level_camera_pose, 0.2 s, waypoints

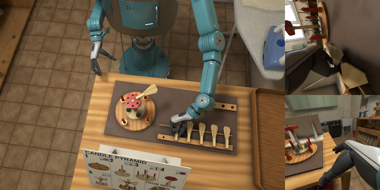R -221 948 500, 56 66 -50, -64 -4 -77, 96, tips 15 -12 123, 21 106 124, 4 106 125. L 141 991 137, -9 64 -76, 99 -4 -16, 0, tips 15 -35 124, 16 -56 126, 6 -43 72. Base. Camera 1034, -3 94 33, 100 3 0
R445737375556566450436496423096t500500500i500500500m500500500 L535748284491564424599496484000t500500500i500500500m500500500 B500500500

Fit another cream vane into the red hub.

L535743284491564424599496485000t501486495i502515495m500500497
